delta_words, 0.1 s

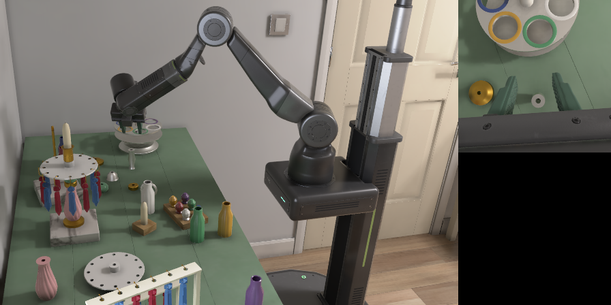R -301 729 1691, 1 85 52, 100 0 -2, 46. Base. Camera 867, 2 43 90, 100 -6 0

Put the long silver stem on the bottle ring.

R right 1 down 8 near 31 tipnear 1 ccw 1 B500500500
